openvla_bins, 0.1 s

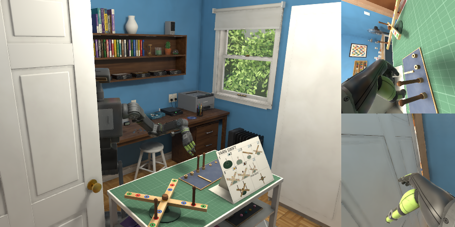R -656 -23 1337, 66 64 -39, -47 -6 -88, 96, tips 15 -12 123, 21 106 124, 4 106 125, -13 107 122, -28 104 102. L 152 266 1792, 56 83 6, 27 -26 93, 28, tips 15 -17 124, 15 -76 126, 6 -44 74, -10 -40 66, -22 -39 60. Base. Camera 886, 1 -96 -27

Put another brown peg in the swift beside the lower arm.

128 128 128 128 128 128 255 128 128 128 128 128 128 128 128 128 128 128 128 128 128 128 134 136 126 128 128 128 62 128 124 128 128 133 128 128 128 128 128 128 128 128 128 128 128 128 128
